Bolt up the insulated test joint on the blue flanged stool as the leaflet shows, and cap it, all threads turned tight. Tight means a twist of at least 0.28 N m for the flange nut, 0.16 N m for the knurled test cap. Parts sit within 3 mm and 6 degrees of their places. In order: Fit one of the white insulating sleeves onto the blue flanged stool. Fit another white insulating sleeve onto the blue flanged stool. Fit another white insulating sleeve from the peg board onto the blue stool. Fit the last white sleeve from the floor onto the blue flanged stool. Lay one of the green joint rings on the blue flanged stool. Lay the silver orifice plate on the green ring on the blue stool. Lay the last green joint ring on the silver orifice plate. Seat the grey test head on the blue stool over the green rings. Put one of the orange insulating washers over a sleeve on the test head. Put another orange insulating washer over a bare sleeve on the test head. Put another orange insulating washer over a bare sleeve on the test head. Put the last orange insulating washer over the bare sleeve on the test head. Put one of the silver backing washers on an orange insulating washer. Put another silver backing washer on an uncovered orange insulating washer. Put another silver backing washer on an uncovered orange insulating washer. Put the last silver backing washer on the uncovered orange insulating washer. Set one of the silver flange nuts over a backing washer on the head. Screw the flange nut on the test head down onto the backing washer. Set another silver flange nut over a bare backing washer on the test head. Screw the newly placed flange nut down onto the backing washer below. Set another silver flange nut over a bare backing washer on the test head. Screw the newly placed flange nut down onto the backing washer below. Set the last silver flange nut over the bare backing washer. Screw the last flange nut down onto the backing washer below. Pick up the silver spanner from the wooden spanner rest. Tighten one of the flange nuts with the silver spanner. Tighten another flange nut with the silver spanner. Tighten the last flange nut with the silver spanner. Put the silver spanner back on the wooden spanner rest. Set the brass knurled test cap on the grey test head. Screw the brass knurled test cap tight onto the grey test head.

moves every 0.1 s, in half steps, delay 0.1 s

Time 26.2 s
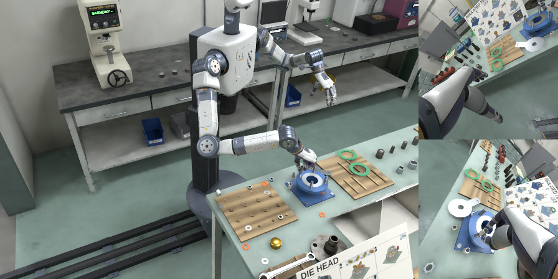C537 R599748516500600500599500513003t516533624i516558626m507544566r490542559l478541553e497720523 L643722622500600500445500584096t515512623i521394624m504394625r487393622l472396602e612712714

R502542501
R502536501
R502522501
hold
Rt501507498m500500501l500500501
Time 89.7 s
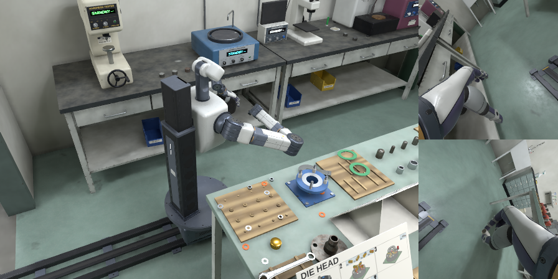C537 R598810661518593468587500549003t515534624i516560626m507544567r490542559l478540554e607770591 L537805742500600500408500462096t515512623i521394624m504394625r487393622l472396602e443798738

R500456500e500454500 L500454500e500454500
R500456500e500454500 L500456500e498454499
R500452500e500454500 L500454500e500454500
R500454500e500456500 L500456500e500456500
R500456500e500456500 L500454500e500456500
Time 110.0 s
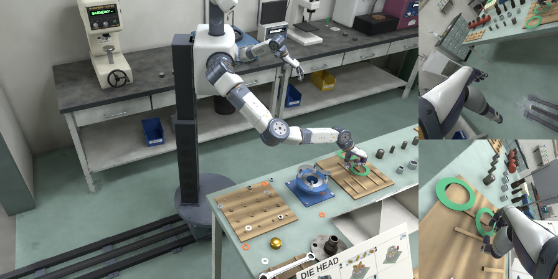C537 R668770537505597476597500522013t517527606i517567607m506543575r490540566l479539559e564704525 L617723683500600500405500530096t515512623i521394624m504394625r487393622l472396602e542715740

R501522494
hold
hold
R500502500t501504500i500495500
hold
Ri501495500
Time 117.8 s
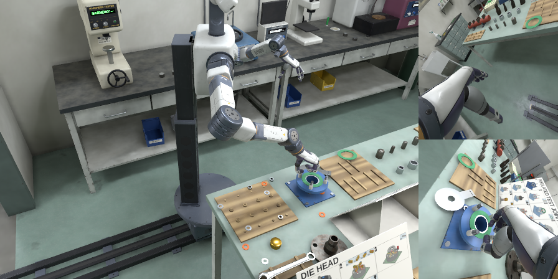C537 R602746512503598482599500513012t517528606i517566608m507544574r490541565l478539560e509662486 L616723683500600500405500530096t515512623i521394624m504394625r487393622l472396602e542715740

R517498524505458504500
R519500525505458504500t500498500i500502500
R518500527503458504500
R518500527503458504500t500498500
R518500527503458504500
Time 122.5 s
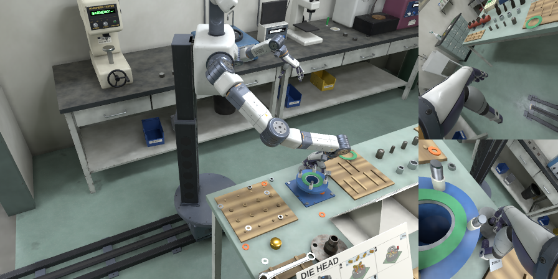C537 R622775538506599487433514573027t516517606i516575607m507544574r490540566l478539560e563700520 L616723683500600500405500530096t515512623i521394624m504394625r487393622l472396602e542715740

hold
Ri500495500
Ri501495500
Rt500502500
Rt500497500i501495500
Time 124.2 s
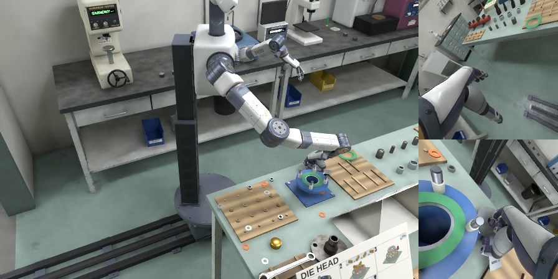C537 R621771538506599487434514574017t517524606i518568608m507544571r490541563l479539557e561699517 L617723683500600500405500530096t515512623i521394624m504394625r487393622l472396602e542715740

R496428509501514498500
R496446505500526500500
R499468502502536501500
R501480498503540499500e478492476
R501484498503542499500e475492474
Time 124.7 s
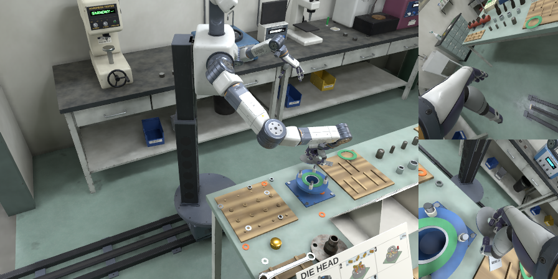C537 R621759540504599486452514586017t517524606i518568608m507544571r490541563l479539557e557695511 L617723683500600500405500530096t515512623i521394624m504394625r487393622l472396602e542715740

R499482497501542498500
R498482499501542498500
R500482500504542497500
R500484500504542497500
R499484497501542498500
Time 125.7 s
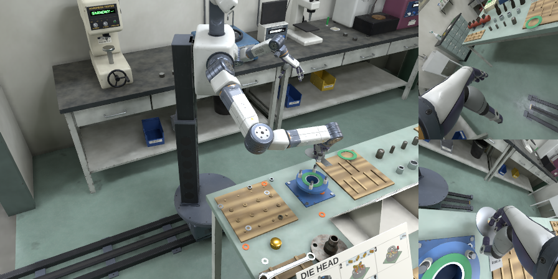C537 R621751539497599488522512597017t517524607i518568608m507544571r490541563l479539557e542693500 L617723683500600500405500530096t515512623i521394624m504394625r487393622l472396602e542715740

R498484499501542498500
R500484500502542496500
R498484499504542497500e474480481
R499482497503542499500
R499482497501542498500
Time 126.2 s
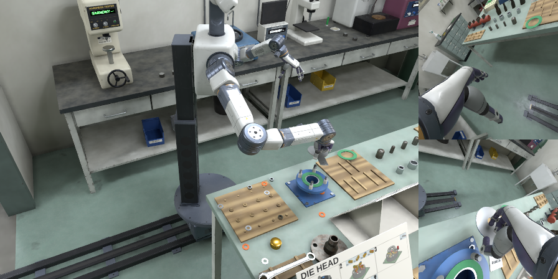C537 R620747538495599491555510583017t517524607i518568608m507544571r490541563l479539557e535689496 L617723683500600500405500530096t515512623i521394624m504394625r487393622l472396602e542715740

R501484498501542498500
R500482500502542496500
R499484497502544496500
R497484496501542498500
R496488494501544498500
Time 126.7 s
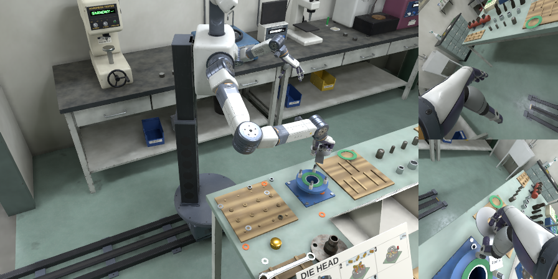C537 R620744538494600494581508558017t517524607i518568608m507544571r490541563l479539557e530685493 L617723683500600500405500530096t515512623i521394624m504394625r487393622l472396602e542715740

R495492491501542498500
R494496488499544497500
R494496488499542497500
R493498488498544499500
R494498486498542499500
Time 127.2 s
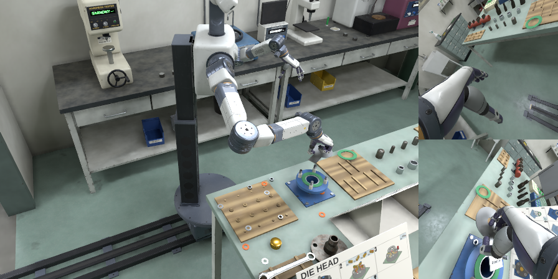C537 R619743535494600496596507525017t517524607i518568608m507544571r490541563l479539557e526683491 L617723683500600500405500530096t515512623i521394624m504394625r487393622l472396602e542715740

R492500485498542499500
R494500486499542497500
R493498488499544497500
R493498488498544499500
R494498486498542499500
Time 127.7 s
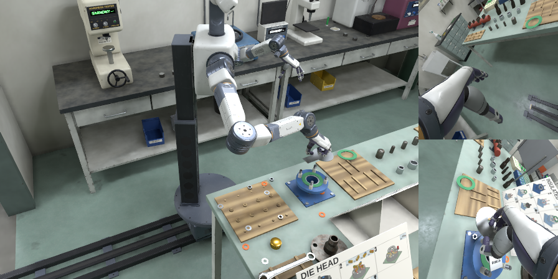C537 R617743532494600497599506489017t517524607i518568608m507544571r490541563l479539557e525685492 L617723683500600500405500530096t515512623i521394624m504394625r487393622l472396602e542715740

R494500486498542499500
R492500485496542498500
R493498488496542498500
R493498488498542499500
R493498488498542499500
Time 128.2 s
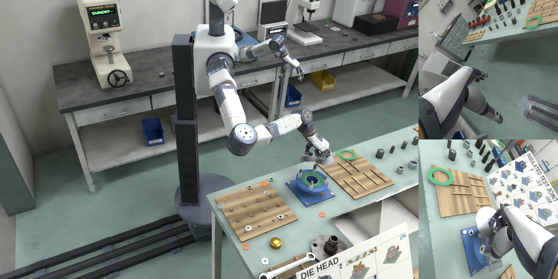C537 R615743528494600498589504455017t517524607i518568608m507544571r490541563l479539557e527688493 L617723683500600500405500530096t515512623i521394624m504394625r487393622l472396602e542715740

R494500486498542499500e515514510
R494500486498542499500e517514510
R494500486498544499500e518518513
R493502488498544499500e519522516
R494504488496542500500
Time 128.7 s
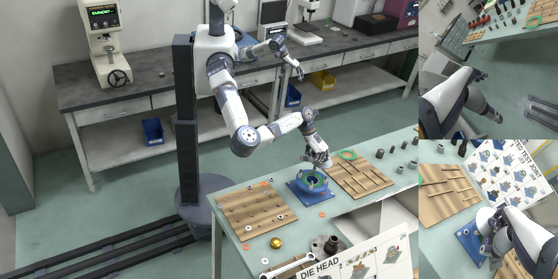C537 R614743525495600499569503428017t517524607i518568608m507544571r490541563l479539557e530692495 L617723683500600500405500530096t515512623i521394624m504394625r487393622l472396602e542715740

R494506488497542501500
R494508490497542501500
R494508488497542501500
R495510491497542501500
R494508488497542501500
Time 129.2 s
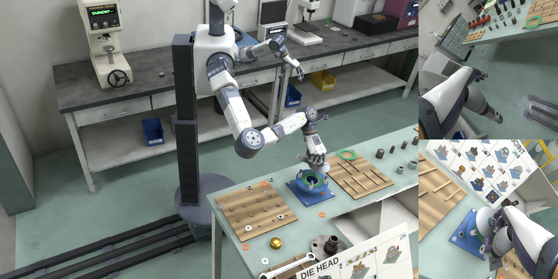C537 R612745522494600499539502408017t517524607i518568608m507544571r490541563l479539557e534698500 L617723683500600500405500530096t515512623i521394624m504394625r487393622l472396602e542715740

R494508488497542501500
R494508488497542501500
R495510491497542501500e526504515
R495508491497540501500e530478501
R497506492497532501500e530462492
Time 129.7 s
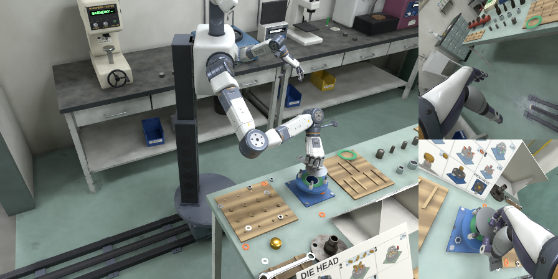C537 R611747520494600500505500400017t517524607i518568608m507544571r490541563l479539557e540703505 L617723683500600500405500530096t515512623i521394624m504394625r487393622l472396602e542715740

R497502492499522502500e522468491
R497502496500512500500
hold
hold
hold
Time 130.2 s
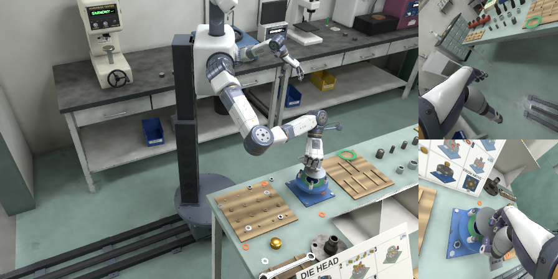C537 R611748519494600500491500400017t517524607i518568608m507544571r490541563l479539557e544697504 L617723683500600500405500530096t515512623i521394624m504394625r487393622l472396602e542715740

R500498500499500502500
hold
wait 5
R499502502502500496500
R496506503501500494500
R496510503502500492500
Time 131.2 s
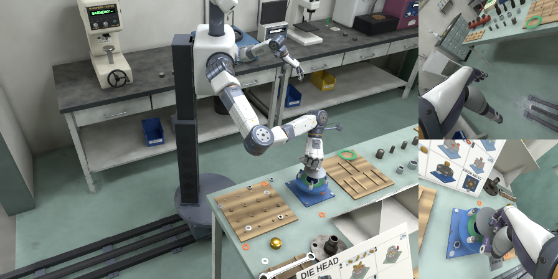C537 R611749519494600500491500400017t517524607i518568608m507544571r490541563l479539557e543697503 L617723683500600500405500530096t515512623i521394624m504394625r487393622l472396602e542715740

R497514501501500494500
R500520500e495500497
R500528500501500498500
R500528500
R500526500
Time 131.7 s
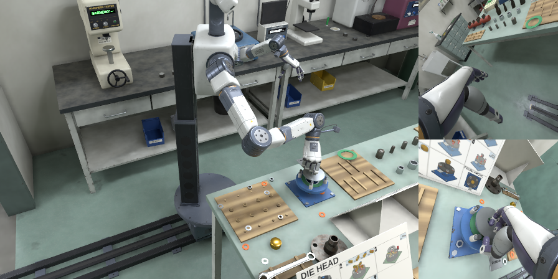C537 R610754519498600501491501400017t517524607i518568608m507544571r490541563l479539557e542698503 L617723683500600500405500530096t515512623i521394624m504394625r487393622l472396602e542715740

R500520500
R500518500
R498518499
R500516500
R499510502
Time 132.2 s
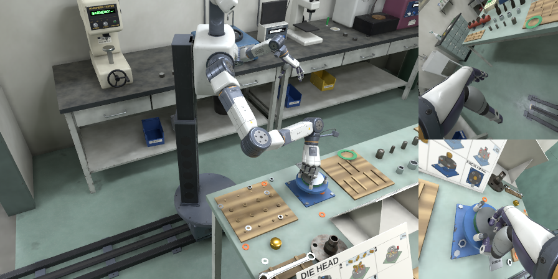C537 R610759519498600501491501400017t517524607i518568608m507544571r490541563l479539557e542700504 L617723683500600500405500530096t515512623i521394624m504394625r487393622l472396602e542715740

hold
hold
R501508503t500501499i500496498
Rt500501500i500499500
Rt500499500i500501500
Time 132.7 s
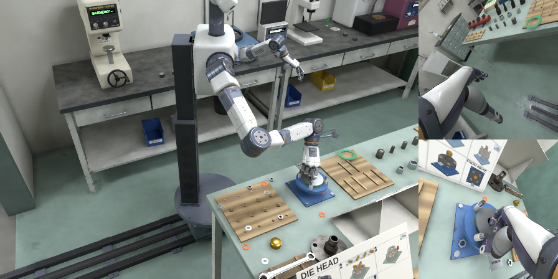C537 R610759519497600501491501400017t517524607i517568608m507544571r490541563l479539557e542700504 L616723683500600500405500530096t515512623i521394624m504394625r487393622l472396602e542715740

Rt499496500i500503500
Rt499494500i499505499
Ri499506499m500500501r500500501l500500501
Rt500498500m500500502r500500502l500500502
Ri500501500m500500503l500500503
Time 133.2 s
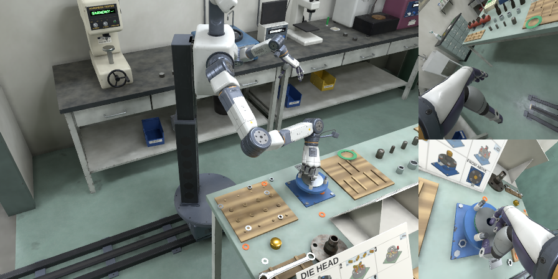C537 R610759519497600501491501400026t516518607i516575608m507544572r490541564l478539558e542700505 L616723683500600500405500530096t515512623i521394624m504394625r487393622l472396602e542715740

R500508500r500500502l501500503
Rr500499501
R499502497
R498478499
R500452500t500501500
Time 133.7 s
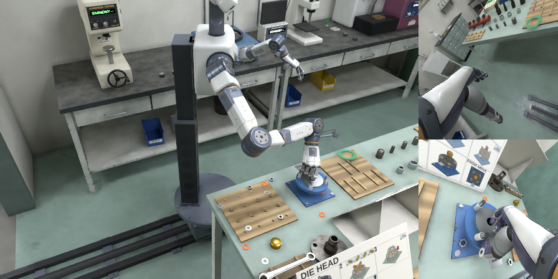C537 R610758519497600501490501400026t516518607i516575608m507544574r490540566l479539561e542700504 L617723683500600500405500530096t515512623i521394624m504394625r487393622l472396602e542715740

R507430508500496500500l500500499
R517432519499488502500i500499500
R534454536497476505500t500503499i500496499m500500499l500500498
R549480550497468507500t500502500i500498500m499500500l500500499e548494525
R556498558497464510500t501504499i501496499m500500499
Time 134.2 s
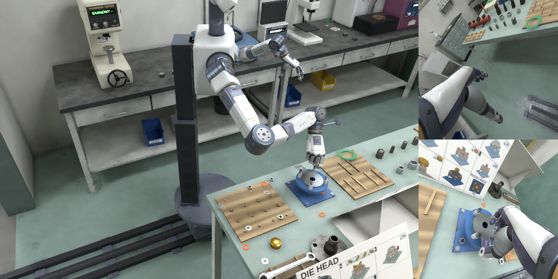C537 R614746524495600500501500400023t516521606i517572607m507544574r490540566l479539559e545697504 L616723683500600500405500530096t515512623i521394624m504394625r487393622l472396602e542715740

R558500559496462509500t500501500i500499500m500500501l500500501
R556500560496460509500t500502500i500496499m500500499l500500499
R555500562494460508500t500499501i500500501m500500501l500500501
R556500560495462506500t500501500i500498500m500500499l501500500
R556500560495462506500t500499500i500500501m500500501l500500501
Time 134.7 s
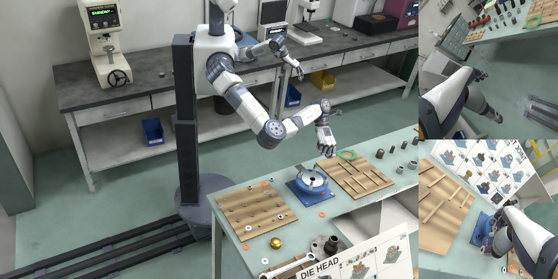C537 R630746540488599492536497407019t516523606i517569607m506544574r490540566l479539560e560697515 L616723683500600500405500530096t515512623i521394624m504394625r487393622l472396602e542715740

R556500560493462505500t500503499i500497499m500500499l500500499
R555500562493462505500t501500500i500499500m500500501l501500500
R553502561493462505500t500503499i500497499m500500499l500500499e542488542
R554504559493462505500t501502501i500500501m500500501l500500501
R552512558491462505500t500502500i500498500m500500499l500500499
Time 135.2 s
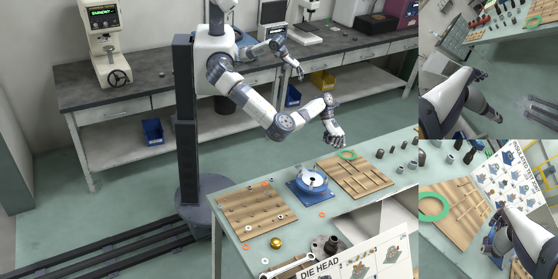C537 R643746554487597482564495424015t517525606i517567607m506543573r490540566l479539559e571695526 L617723683500600500405500530096t515512623i521394624m504394625r487393622l472396602e542715740

R549520555491462505500t500500501i500501500m500500501l500500501
R547530554492460503500i500501500
R546538551492462503500t500501500i500501500
R545544550490462502500t500501500
R543546549491462500500
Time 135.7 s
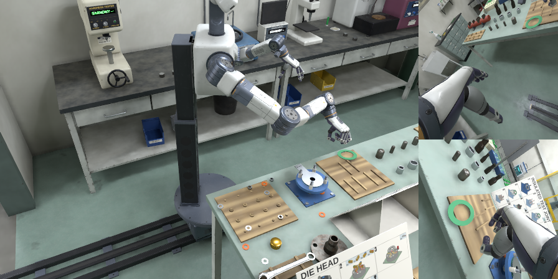C537 R655753566490595471586493449014t517526607i517568607m506543574r490540566l478539560e577696537 L616723683500600500405500530096t515512623i521394624m504394625r487393622l472396602e542715740

R540544546493464501500
R534538541493468501500
R526528530496476500500
R516518519498486499500
R507508508498494499500
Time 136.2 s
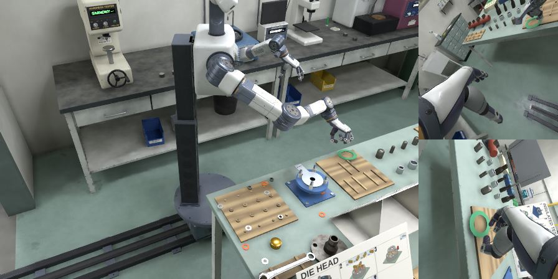C537 R663761575497593464595492470014t517527607i517568607m506543574r490540566l478539560e580698545 L617723683500600500405500530096t515512623i521394624m504394625r487393622l472396602e542715740

hold
hold
hold
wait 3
R500510496
R500520491503500499500e498502495
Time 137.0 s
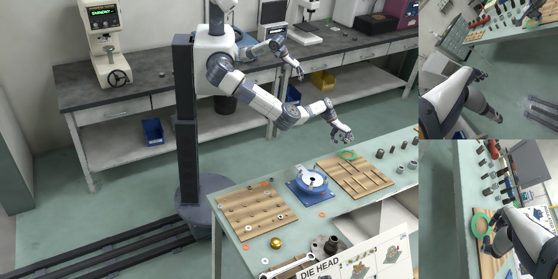C537 R664762575497593464595491471014t517527607i517568607m506543574r490540566l478539560e580698546 L617723683500600500405500530096t515512623i521394624m504394625r487393622l472396602e542715740

R498536486
R498546481503500499500
R496550480
R497542483
R499532488
